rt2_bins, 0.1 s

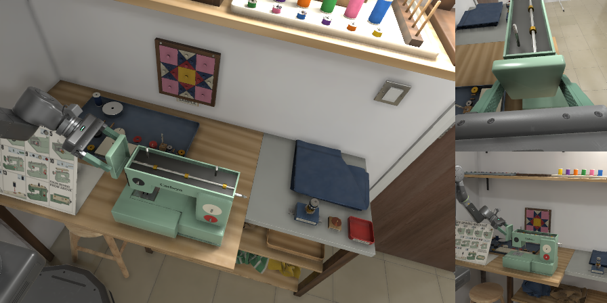R 417 -274 241, -1 -83 -56, -100 1 0, 87. Base. Camera -12 -621 892, 64 5 -77, 22 -97 12

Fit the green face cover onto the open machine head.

0 128 128 128 128 128 128 76 128 128 128
